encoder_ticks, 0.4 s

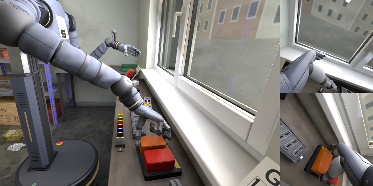R joints 58 68 -91 86 29 -36 44, 549 -498 47, 2 -37 -93, 100 9 -1, 87, tips 10 -5 124, 22 98 126, 5 97 125, -10 43 56, -22 42 51. L joints 3 20 9 130 38 -63 57, 527 210 293, 45 -74 -50, -88 -46 -11, 96, tips 15 12 123, 21 -106 124, 4 -106 125, -13 -107 122, -28 -104 102. Torso joints 706. Camera 441 -927 376, 12 94 -32, 99 -12 5
2706,2826,1014,3029,2383,1638,2549,87,10,-5,124,22,98,126,5,97,125,-10,43,56,-22,42,51,2084,2276,2148,3524,2485,1329,2694,96,15,12,123,21,-106,124,4,-106,125,-13,-107,122,-28,-104,102,706

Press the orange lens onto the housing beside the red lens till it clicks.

2721,2841,1017,3050,2407,1623,2525,96,14,-10,124,24,108,123,6,104,125,-10,40,63,-21,39,57,2083,2276,2148,3524,2486,1331,2693,96,15,12,123,21,-106,124,4,-106,125,-13,-107,122,-28,-104,102,706
